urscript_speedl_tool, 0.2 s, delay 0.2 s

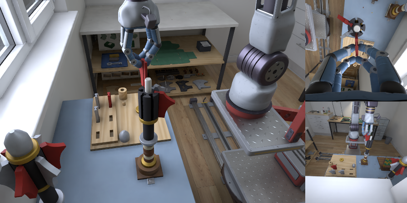R -30 277 519, 1 100 -1, -92 1 -39, 2, tips 18 -7 146, 18 11 145, -18 4 146, -18 -7 146. Base. Camera 686, 0 63 78, 100 -1 0

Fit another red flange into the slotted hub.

speedl(in_tool([-0.002, 0.001, 0.146, 0.00, 0.00, 0.00]), a=5)
rq_move(255)
set_thumb([0.000, 0.000, 0.000])
set_index([0.000, 0.000, 0.000])
set_middle([0.000, 0.000, 0.000])
set_ring([0.000, 0.000, 0.000])
set_base([0.000, 0.000, 0.00])
